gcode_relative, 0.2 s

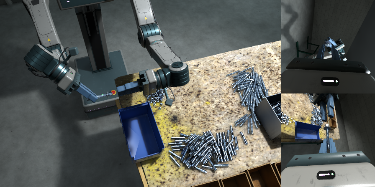R 787 -60 1278, 52 61 -59, 77 -4 64, 8. L 792 36 1284, 1 -100 -8, 15 -8 98, 22. Camera 1210 -16 1999, -48 14 -87, 27 96 0

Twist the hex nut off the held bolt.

T1 G91 G1 X0.0 Y0.0 Z0.0 A0.0 B0.0 C0.0 S0.0
T2 G91 G1 X-0.1 Y-2.4 Z-0.7 A0.1 B-0.8 C-0.3 S21.9
